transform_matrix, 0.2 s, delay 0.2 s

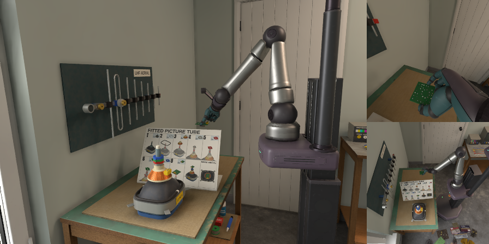R 445 -247 288, 57 -5 -82, -8 -100 1, 36, tips 14 11 124, 15 78 125, 6 45 63, -10 42 56, -22 42 51. Base. Camera 243 1130 552, 22 -96 -18, -98 -22 -3
matrix: 0.818 -0.082 0.569 0.445 -0.062 -0.997 -0.054 -0.247 0.572 0.009 -0.820 0.288; gripper: 0.036; thumb: 0.014 0.011 0.124; index: 0.015 0.078 0.125; middle: 0.006 0.045 0.063; ring: -0.010 0.042 0.056; little: -0.022 0.042 0.051
base: 0.000 0.000 0.000

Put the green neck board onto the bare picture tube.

matrix: 0.816 -0.100 0.569 0.503 -0.082 -0.995 -0.058 -0.157 0.572 0.001 -0.820 0.358; gripper: 0.021; thumb: 0.015 0.025 0.123; index: 0.017 0.066 0.123; ring: -0.011 0.042 0.056; little: -0.021 0.041 0.051
